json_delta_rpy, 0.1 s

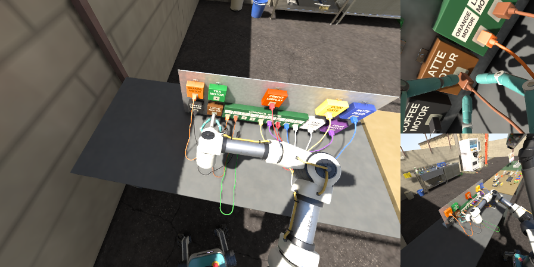R 826 -164 77, 84 -32 -45, -42 16 -89, 30, tips 0 -21 199, 19 11 199, -19 11 199. Base. Camera 408 -17 745, 45 -8 -89, -18 -98 0

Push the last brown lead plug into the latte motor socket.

{"arm": {"position": {"x": -1.3, "y": 0.8, "z": -0.4}, "rotation": {"roll": 0.0, "pitch": -0.5, "yaw": 0.0}}}
